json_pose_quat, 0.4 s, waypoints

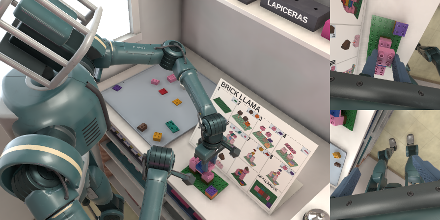R 299 -78 214, -7 26 -96, -5 -96 -26, 110. L 468 79 107, 0 0 -100, -72 -70 0, 30. Base. Camera 347 -661 1120, -3 70 -71, 100 3 -1
{"right": {"position": [0.299, -0.078, 0.214], "rotation": [0.132, -0.990, 0.020, 0.036], "gripper": 0.110}, "left": {"position": [0.468, 0.079, 0.107], "rotation": [0.002, -0.922, 0.388, 0.001], "gripper": 0.030}, "base": [0.000, 0.000, 0.000]}

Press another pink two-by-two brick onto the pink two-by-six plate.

{"right": {"position": [0.298, -0.077, 0.214]}, "left": {"position": [0.470, 0.078, 0.100], "rotation": [0.002, -0.922, 0.388, -0.003], "gripper": 0.000}}
